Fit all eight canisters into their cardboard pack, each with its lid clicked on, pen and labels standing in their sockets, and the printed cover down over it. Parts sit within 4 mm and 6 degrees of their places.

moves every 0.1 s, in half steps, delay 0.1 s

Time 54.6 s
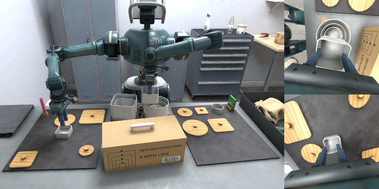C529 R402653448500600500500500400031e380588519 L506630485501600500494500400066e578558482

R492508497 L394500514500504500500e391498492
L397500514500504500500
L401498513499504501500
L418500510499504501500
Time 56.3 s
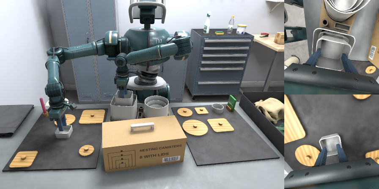C529 R401662448499600500499500400031e381590518 L475643489501600500490500401066e546569481

R500514500 L500572500
L500552500
L500536500
L500524500
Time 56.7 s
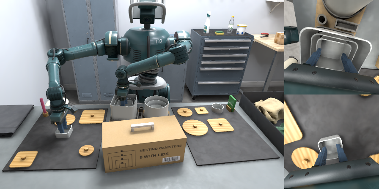C529 R401665448499600500499500400031e381591517 L476658489501600500490500401066e544575480

L500510500
L500502500
L500500500
hold
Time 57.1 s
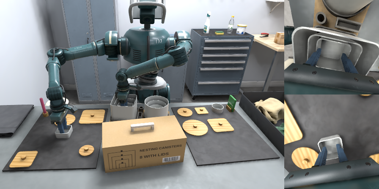C529 R401665448499600500499500400031e381590517 L475660489501600500490500401066e544576480

hold
R500500500500500500515 L500500500500500500490
L500500500500500500490
L500500500500500500468
hold
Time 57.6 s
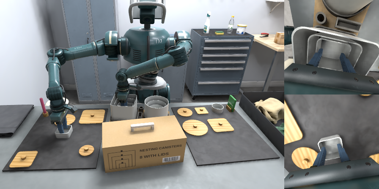C529 R401665448499600500499500400044e381590517 L475660489501600500490500401055e544576480

hold
hold
hold
hold
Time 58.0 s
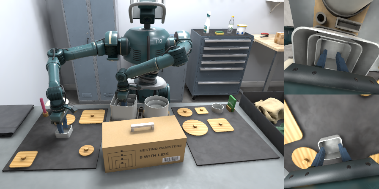C529 R401665448499600500499500400044e381590517 L475660489501600500490500401029e544576480

R500492500 L500494500
R500482500 L500484500
R500472500 L500466500
R501470499 L500444500
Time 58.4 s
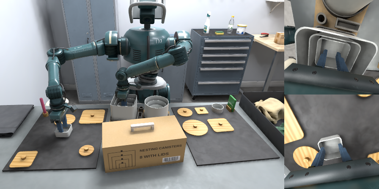C529 R401661448499600500499500400044e380590518 L475656489501600500490500401029e544574480

R500476500 L500428500
L500424500
L500436500
L500458500
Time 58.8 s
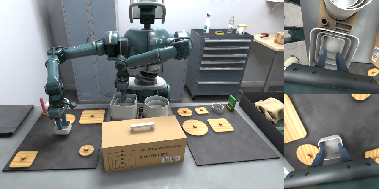C529 R401658448499600500499500400044e380589518 L476641489501600500490500401029e547567481

L500476500
hold
L500498500
hold
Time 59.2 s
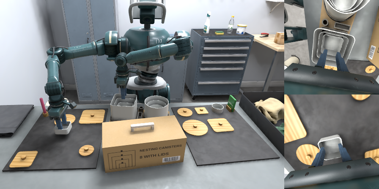C529 R401658448499600500499500400044e380589518 L476638489501600500490500401029e547565481

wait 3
B499498501
B499497502
B500496503
B500496503
B500495504
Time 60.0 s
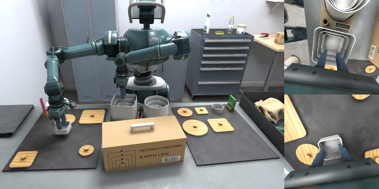C529 R400658447499600500499500400044e379589518 L475638489501600500490500400029e546565482

B500494504
B500493505
B499492505
B499491506
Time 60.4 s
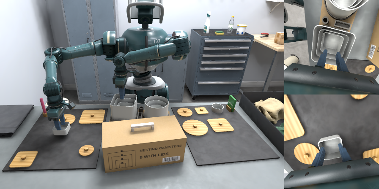C529 R399658446499600500501500400044e377589516 L473638488501600500492500400029e545565482

B499491506
B500491506
B500490507
B499490507
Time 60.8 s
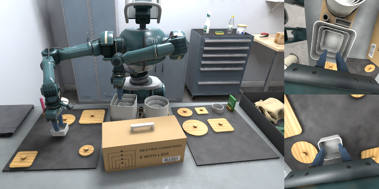C529 R397658444499600500502500400044e374589513 L471638488501600500493500400029e542565483

B499489507
B499489507
B499489508
B499489508
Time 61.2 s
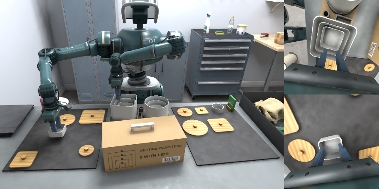C529 R395658442499600500505500400044e370589511 L467638487501600500496500400029e539565484

B500489508
B500489507
B499490507
B499490507
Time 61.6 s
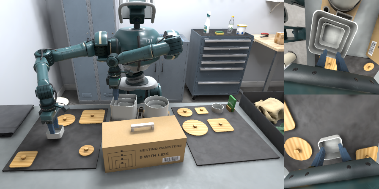C529 R393658439499600500507500400044e367589508 L465638486501600500498500400029e536565485

B499490507
B500490507
B500491506
B500492506
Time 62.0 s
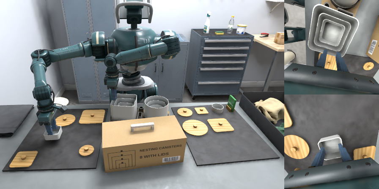C529 R392658437499600500509500400044e364589505 L462638486501600500500500400029e534565485

B499492505
B499492505
B499493505
B500495504
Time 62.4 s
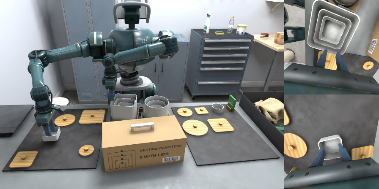C529 R390658435499600500511500401044e361589503 L460638485501600500502500400029e532565486

B500495503
B500496503
B500497502
B500498502
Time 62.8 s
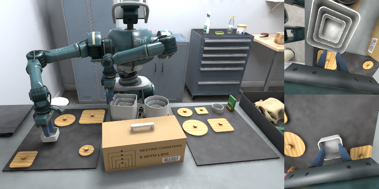C529 R390658434499600500512500401044e360589501 L459638485501600500503500400029e531565486

hold
B500498501
B499495503
B499490507
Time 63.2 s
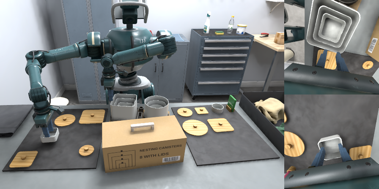C529 R390658434499600500512500401044e360589501 L458638484501600500503500400029e530565486

B499489508
B500493505
hold
R503498500
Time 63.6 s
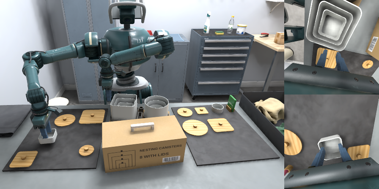C529 R388659432500600500514500401044e357589498 L456638484501600500505500400029e528565487

hold
hold
hold
hold
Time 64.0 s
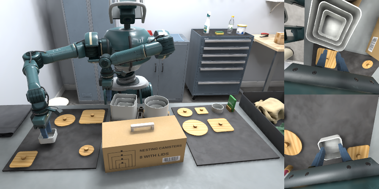C529 R388658432499600500514500401044e358589498 L456638484501600500505500400029e528565487

R510492507 L510492502
R524482516500502500500 L525484503
R546470530500504500500 L554482506
R567466543500506500500 L582486509500502500500
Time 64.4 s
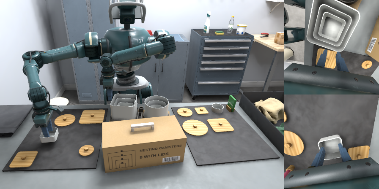C529 R392656434499600500513500401044e357588499 L460636484501600500505500400029e534563487

R583464553500506500500 L600494511
R587464558500506500500 L606500511500502500500
R588466559501506499500 L607504513500502500500
R590468558501506499500 L607504513
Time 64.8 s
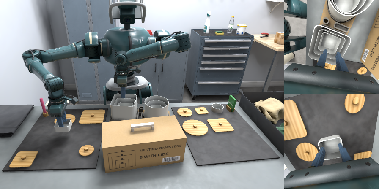C529 R409648446499600499508499400044e357587499 L481635486501600500503500400029e556561490

R590468558500508500500 L606506514501502499500
R590468558500508500500e526490464 L606508511501504499500e597500548
R587468558501506499500e532486458 L606508511
R588468559503506500500 L607506513
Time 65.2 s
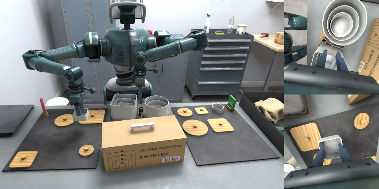C529 R428641458499600499503499400044e363586491 L504637489501600500501500400029e578562501

R588468559503508500500 L607506513500502500500
R590468558500508500500 L607508513
R590468558500506500500 L607508513499502499500
R588470559501506499500 L606508514500502497500
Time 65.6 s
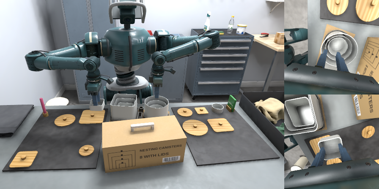C529 R447635471499600499498499400044e375584479 L527638492500600500500500400029e598566519

R588474559501508499500e587480443 L607506513501504499500e562522604
R590480558500508500500e597478447 L606506511e554526607
R587494558500508500500e602486453 L606506511e544532608
R579508552 L607508513499502499500e533534608
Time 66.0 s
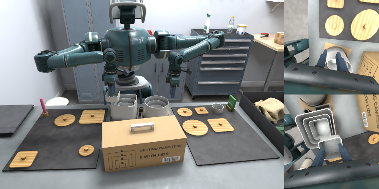C529 R466630483499600499493499400044e396580467 L550640495500600500498500400029e610572542

R552520533501504499500 L606506511
R525526514 L605506510500502500500
R507520504 L606508511500502500500
L606508511
